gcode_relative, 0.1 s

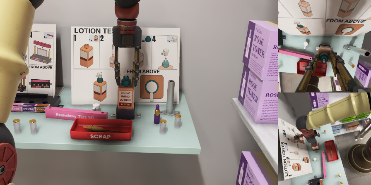R 750 -73 141, 1 0 -100, 24 -97 0, 42. Camera -195 -224 487, 92 10 -38, 12 -99 2

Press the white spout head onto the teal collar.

G4 P0
